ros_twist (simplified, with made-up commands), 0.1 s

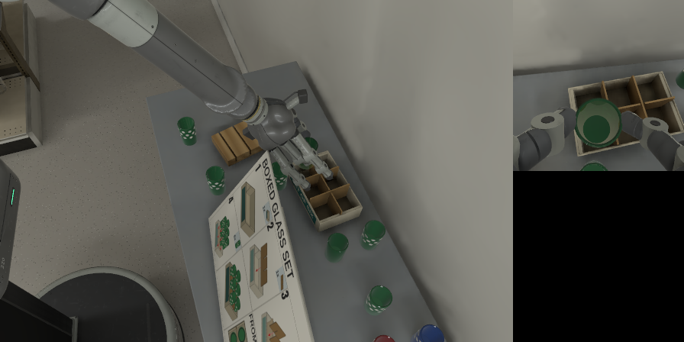R 746 206 168, 64 -3 -76, -4 -100 0, 39, tips 0 -32 175, 30 96 176, 0 30 178, -30 95 176. Camera 538 -346 964, 9 53 -84, 98 -18 -2

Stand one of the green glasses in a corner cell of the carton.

twist: {linear: {x: 0.000, y: 0.000, z: -0.119}, angular: {x: 0.00, y: 0.00, z: 0.00}}
gripper: {position: 0.024}
thumb: {thumb_x: 0.000, thumb_y: 0.000, thumb_z: 0.000}
index: {index_x: 0.000, index_y: 0.000, index_z: 0.000}
middle: {middle_x: 0.000, middle_y: 0.000, middle_z: 0.000}
ring: {ring_x: 0.000, ring_y: 0.000, ring_z: 0.000}
